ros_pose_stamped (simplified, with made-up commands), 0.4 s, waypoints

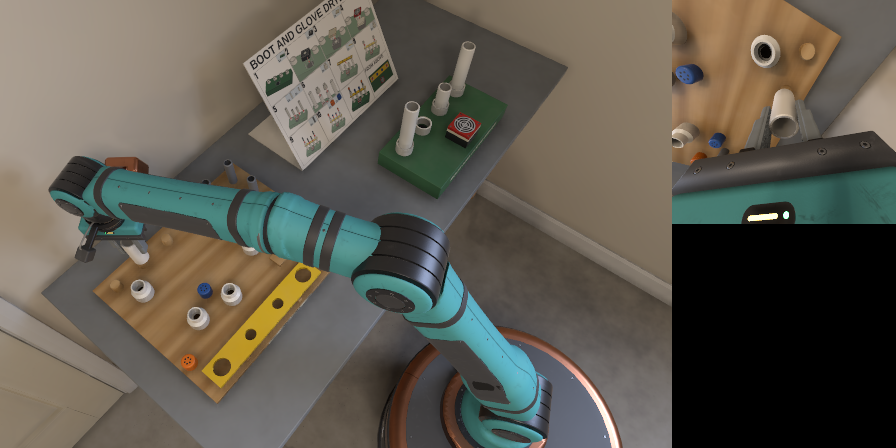R 777 494 92, 0 0 -100, 60 80 0, 32. Base. Camera 156 432 989, 40 -30 -87, -60 -80 0
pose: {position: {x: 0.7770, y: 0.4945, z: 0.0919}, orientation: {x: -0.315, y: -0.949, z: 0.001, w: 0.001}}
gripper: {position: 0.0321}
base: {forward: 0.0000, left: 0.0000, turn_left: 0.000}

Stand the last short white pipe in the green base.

pose: {position: {x: 0.7602, y: 0.3646, z: 0.1685}, orientation: {x: -0.235, y: -0.972, z: 0.000, w: 0.002}}
gripper: {position: 0.0222}
base: {forward: 0.0000, left: -0.0002, turn_left: 0.000}
